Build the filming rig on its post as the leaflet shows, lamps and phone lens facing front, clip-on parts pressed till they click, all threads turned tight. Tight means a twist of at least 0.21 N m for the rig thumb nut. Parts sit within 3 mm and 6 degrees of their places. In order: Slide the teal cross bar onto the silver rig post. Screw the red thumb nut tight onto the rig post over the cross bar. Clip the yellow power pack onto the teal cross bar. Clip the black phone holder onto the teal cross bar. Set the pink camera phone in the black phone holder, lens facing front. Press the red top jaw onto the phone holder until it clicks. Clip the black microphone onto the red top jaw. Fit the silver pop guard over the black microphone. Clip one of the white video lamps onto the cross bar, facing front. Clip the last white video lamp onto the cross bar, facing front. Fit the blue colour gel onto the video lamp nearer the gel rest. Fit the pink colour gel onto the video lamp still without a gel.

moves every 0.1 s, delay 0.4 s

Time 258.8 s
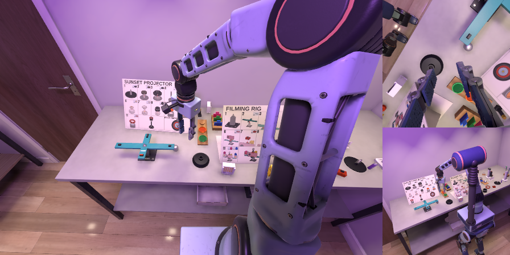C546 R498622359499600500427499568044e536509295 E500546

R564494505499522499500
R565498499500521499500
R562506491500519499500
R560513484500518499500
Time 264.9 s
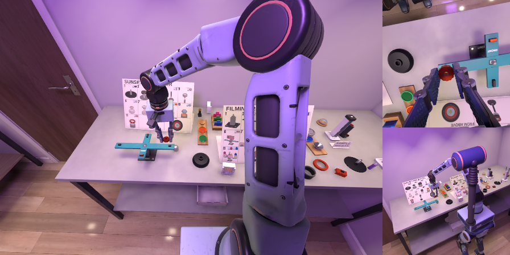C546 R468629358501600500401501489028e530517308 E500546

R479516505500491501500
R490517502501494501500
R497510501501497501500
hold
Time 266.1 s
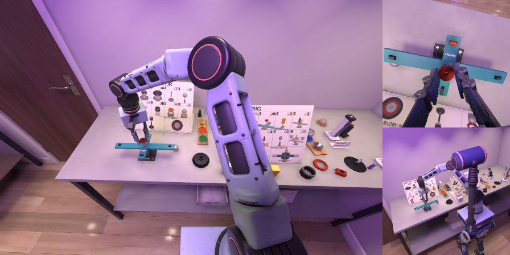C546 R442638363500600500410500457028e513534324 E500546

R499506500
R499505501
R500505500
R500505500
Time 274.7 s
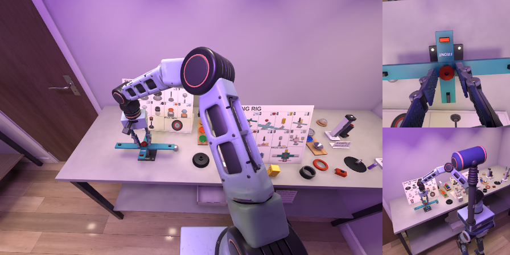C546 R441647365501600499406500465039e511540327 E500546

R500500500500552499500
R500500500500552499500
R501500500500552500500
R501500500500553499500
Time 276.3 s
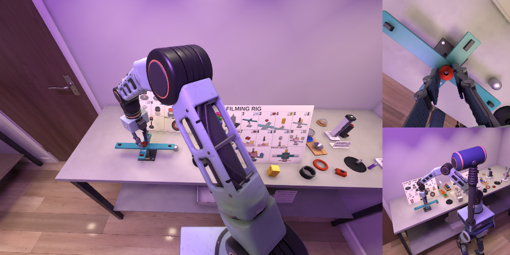C546 R441647365500600499568500574027e495532313 E500546

R501500499500553499500
R501500499500553499500
R501500499500552500500
R501500499500552499500
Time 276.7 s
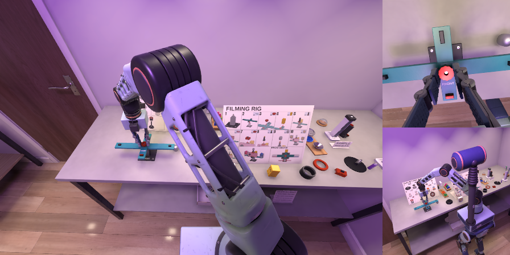C546 R441647365500600499600500502027e490532309 E500546

R501500499500552499500
R501500499500553500500
R501500499500553499500
R501500499500553499500
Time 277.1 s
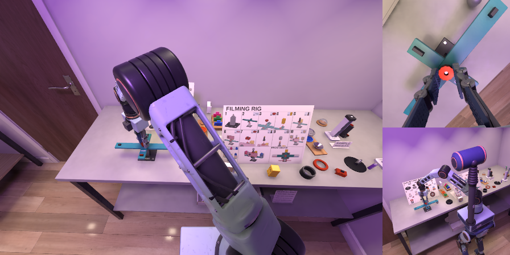C546 R441647365500600499564499423027e484533303 E500546

R501500499500553499500
R501500499500550499500
R501500499500531499500
hold
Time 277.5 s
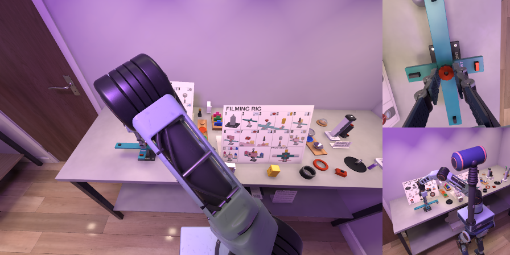C546 R441647365500600500498500400027e480534300 E500546

hold
hold
R501500499500495499512
R501500499500488499500
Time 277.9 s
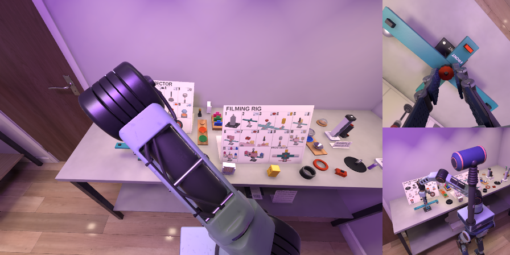C546 R441647366500600500444500417027e476535297 E500546

R500500499500471500500
R499500500499454500500
R500500501499447500500
R500500500500447500500
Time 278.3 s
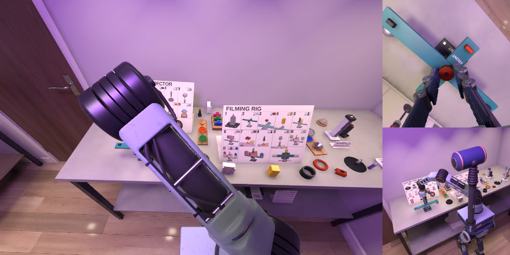C546 R441647365501600500450500413038e476535297 E500546

R500500500500448500500
R500500500499448500500e509498508
R499500501499447501500
R499500500500447501500
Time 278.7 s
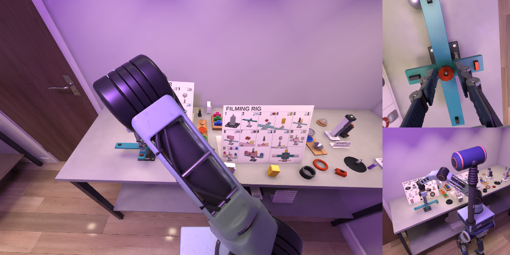C546 R441647365501600499523499403039e481533301 E500546

R500499500500447500500
R500499500500447500500
R500500500499447500500
R501500500499447500500
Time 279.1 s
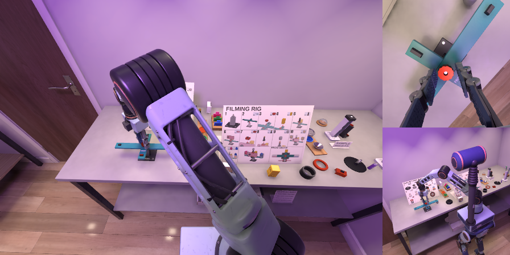C546 R441647365501600499581499441039e484533304 E500546

R500500500500447500500
R500500500500447500500
R500500500499447500500
R500501500499447500500
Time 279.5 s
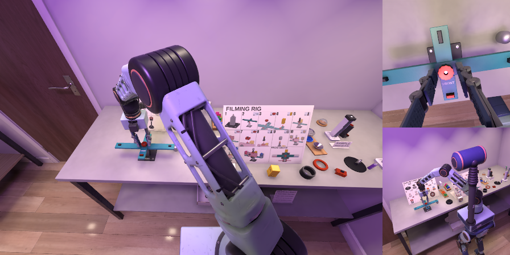C546 R441647365501600499598499518039e489532308 E500546

R500500500500447501500
R500500500500446501500
R500500501500447500500
R500500500500447500500
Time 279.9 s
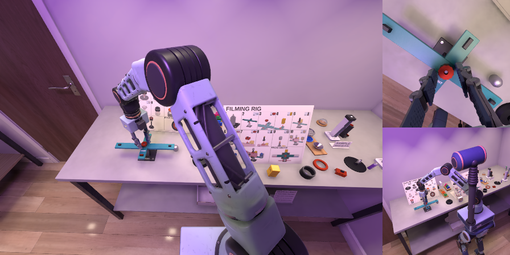C546 R441647365501600499556500583039e494532313 E500546

R500500500500447500500
R501500500500447500500
R500500500499446500500
R500500500499446500500
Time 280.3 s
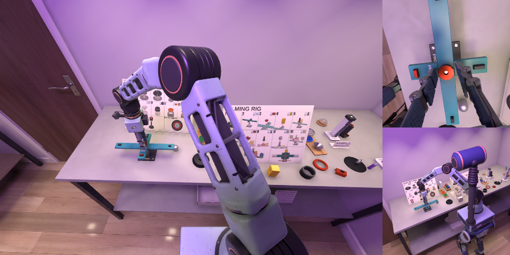C546 R441647365501600499477501597039e500534317 E500546

R500500500500447500500
R500500500500448500500
R500500500500447500500
R500500500500451501461
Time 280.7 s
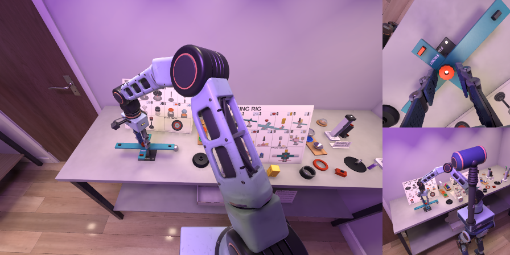C546 R441647365501600499413501550039e505536322 E500546

R500500500500476501500
R500500500500505500500
R501501500500530499500
R500501500500546500500
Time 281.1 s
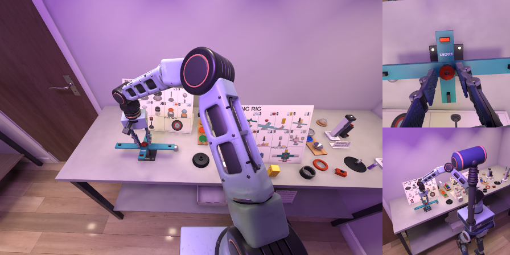C546 R441647365501600500404501473039e509539326 E500546

R500501500500552500500
R501501500500553500500
R501501500500553500500
R501500500500553499500
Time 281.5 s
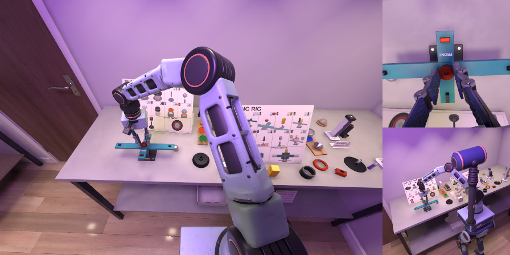C546 R441647365501600499401501489027e510539326 E500546

R501500500500553499500
R501500500500553499500
R501500500500553499500
R501500500500553499500
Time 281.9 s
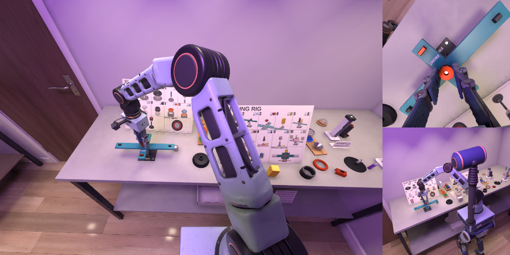C546 R441647365500600499423501564027e505536322 E500546

R501500500500552499500
R501500500500552499500
R501500499500554499500
R501500499500553500500
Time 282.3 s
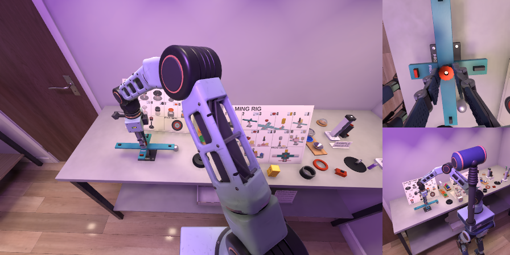C546 R441647365500600499494501600027e500533317 E500546

R501500499500553500500
R501500499499553499500
R501500499499553499500
R501500499500553500500
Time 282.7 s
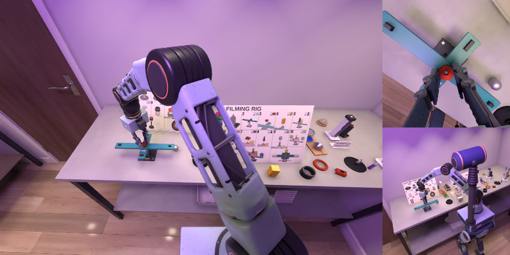C546 R441647365500600500575500566027e494532312 E500546

R501501499500553499500
R501501499500553499500
R501501499500552499500
R501501499500553499500
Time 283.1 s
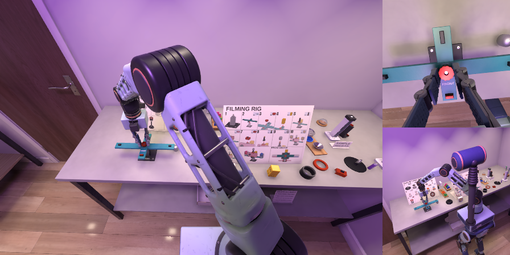C546 R441647366500600499600500503027e490532309 E500546

R500501499500553499500
R500501499500552499500
R500501499500552499500
R500501499500553499500
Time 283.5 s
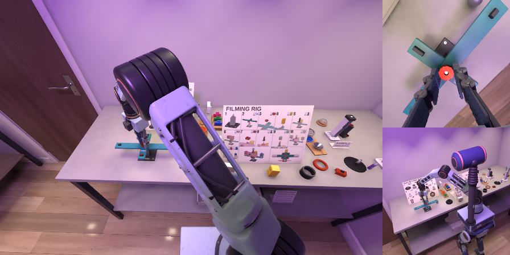C546 R441647366500600499571499429027e485532305 E500546

R500501499500553499500
R501501499500549499500
R501501499500530499500
hold
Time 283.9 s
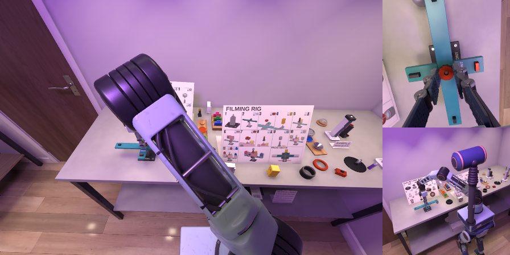C546 R441647366500600499498499400027e480534300 E500546

hold
hold
R501500499500495499512
R501500499500488499500
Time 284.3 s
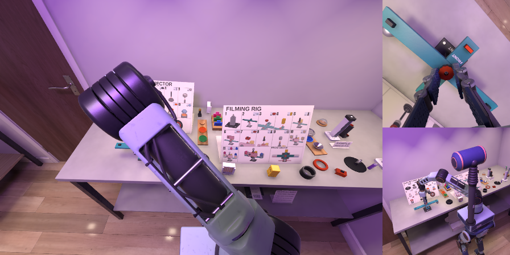C546 R441647366500600500444500417027e476535297 E500546

R500500500500471500500
R499500501500455500500
R500500501500447500500
R500500500499447500500
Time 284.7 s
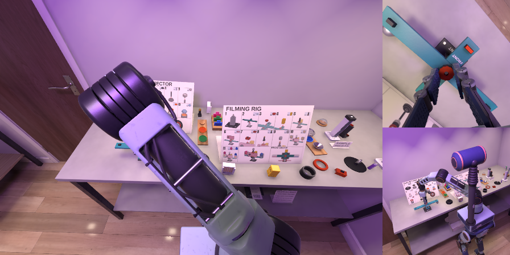C546 R441647365501600499451500413035e476535297 E500546

R500500500499448500500
R500499500500447500500
R499499500500446501500
R500499500499447501500
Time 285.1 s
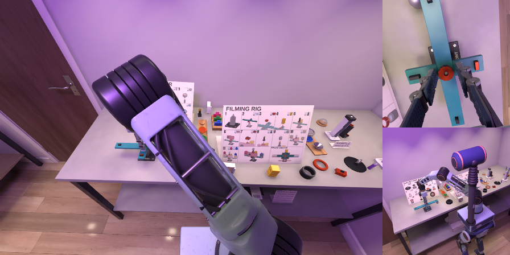C546 R441647365501600499523499403039e481534301 E500546

R500500501499447500500
R500500500500447500500
R500500500500447500500
R500500500500448500500
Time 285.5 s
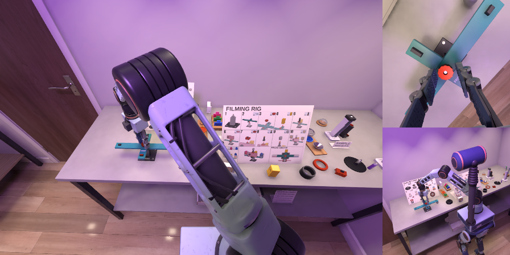C546 R441647365501600499586499449039e486532306 E500546

R500501500499447500500
R500500500499447500500
R500500500500447501500e509501507
R500500500500447501500
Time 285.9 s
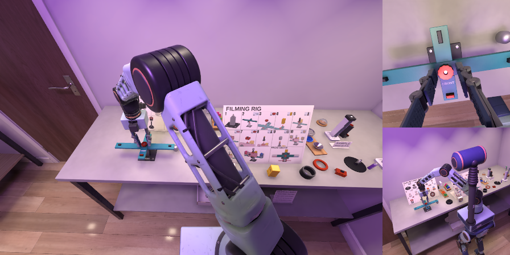C546 R441647365501600500596499527039e491532310 E500546

R500500500500447500500
R500500500500447500500
R500500500500448500500
R500500500500448500500
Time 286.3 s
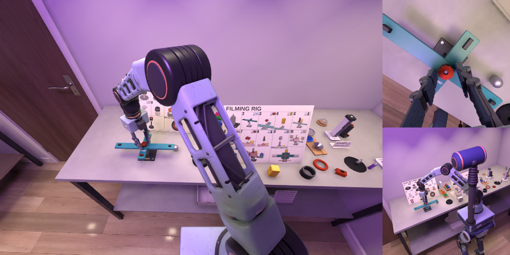C546 R441647365500600499555500583039e495532313 E500546

R500500500500446500500
R500500500500447500500
R500500500499448500500
R500500500499447500500
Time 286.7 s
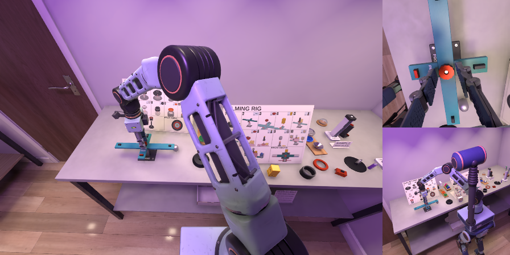C546 R441647365501600500468501595039e501534318 E500546

R500500501500447500500
R500500500500447500500
R500500500500447500500
R500500500500453501461
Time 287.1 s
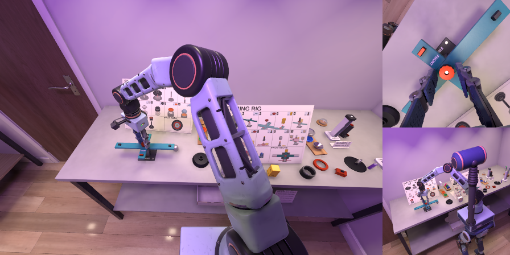C546 R441647365501600499414501551039e504535322 E500546

R500500500500476501500
R500500500500505500500
R501500500500529499500
R500500500500546500500
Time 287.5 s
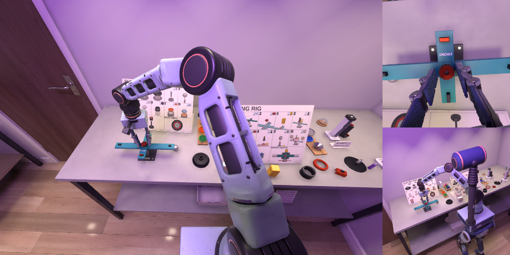C546 R441647365501600499404501473039e509539326 E500546

R501500500500553500500
R501500500500554500500
R501500500500553499500
R501500500500552499500
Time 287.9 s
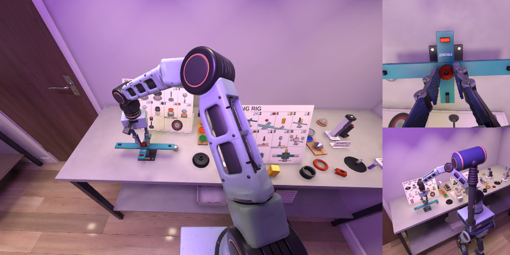C546 R441647365501600499400501499027e508538325 E500546

R501500500500553499500
R501500500500553499500
R501500500500554499500
R501500500500552499500
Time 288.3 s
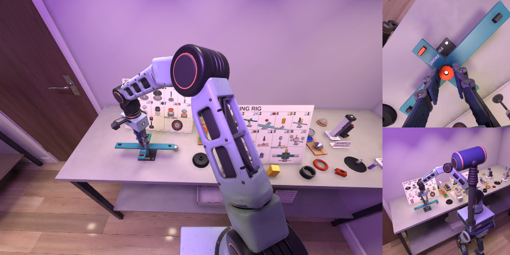C546 R441647365500600499424501565027e505535322 E500546

R501500500500553499500
R501500500500553499500
R501500499500552499500
R501500499500552499500
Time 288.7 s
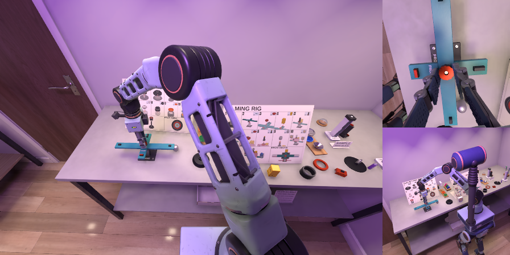C546 R441647365500600499494501600027e500533317 E500546

R501500499500553499500
R501500499500553499500
R501500499499553500500
R501500499500553500500
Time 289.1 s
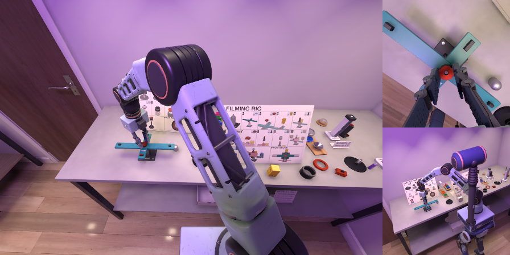C546 R441647365500600500574500567027e494532312 E500546

R501500499500553499500
R501500499500552499500
R501500499500553499500
R501500499500553499500
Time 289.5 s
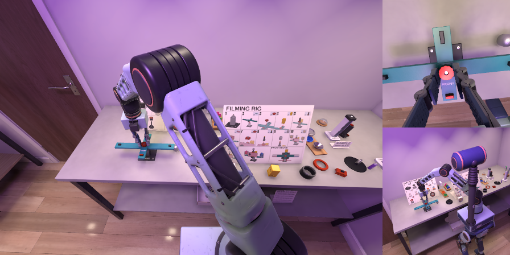C546 R441647366500600499600500502027e490532309 E500546

R500500499500552499500
R500500499500554499500
R500500499500553499500
R500500499500553499500
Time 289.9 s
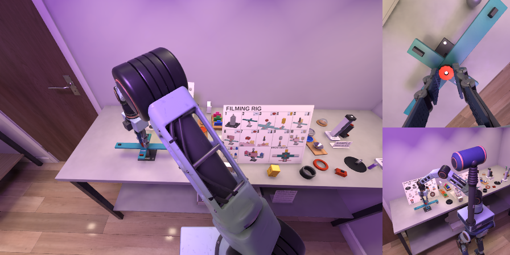C546 R441647366500600499571500429027e485532304 E500546

R501500499500552499500
R501500499500549499500
R501500499500530499500
R501500499500511500500
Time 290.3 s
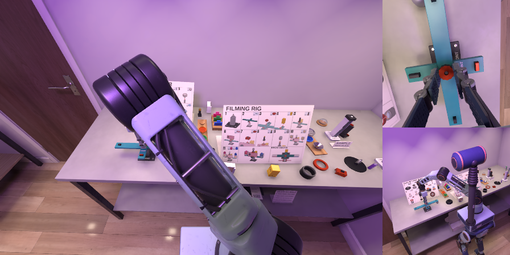C546 R441647366500600499498499400027e480534300 E500546

hold
hold
R501500499500495499512
R501500499500487499500
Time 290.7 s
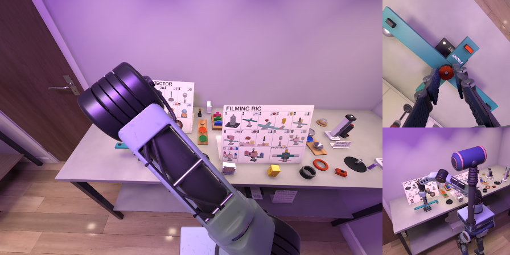C546 R441647365500600499444500417027e475536297 E500546

R500500500500471500500
R499500501499456500500
R500500501499449500500
R500500500500448501500
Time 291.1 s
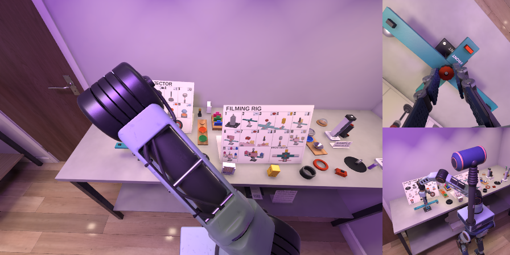C546 R441647365501600500451500413037e476535297 E500546

R500499500500449501500
R500499500500449500500
R499500501500448500500
R500500500499447500500
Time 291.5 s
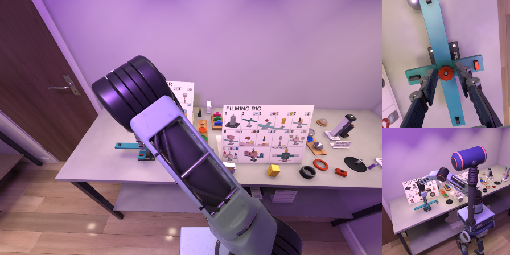C546 R441647365501600499512499401039e479534300 E500546

R500500500499448500500
R500500500500449500500
R500500500500449501500
R500500500499449500500
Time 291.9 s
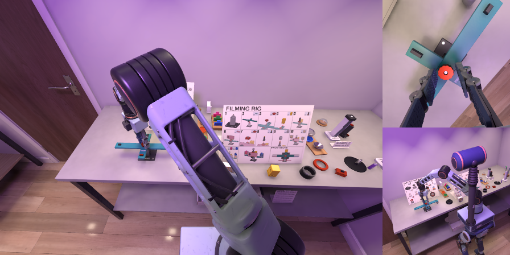C546 R441647365501600500579499439039e484532304 E500546

R500500500499447500500
R500500500500448500500
R501500500500447500500
R500500500500447500500
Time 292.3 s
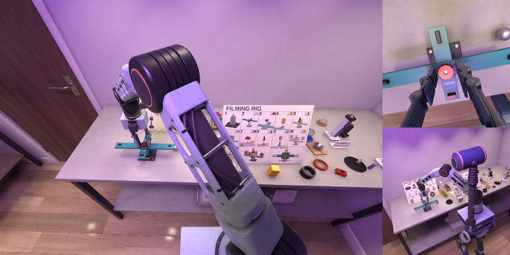C546 R441647365501600499599499513039e490532308 E500546

R500500501499448500500
R500500500499448500500
R500500500500448501500
R500500500500448501500
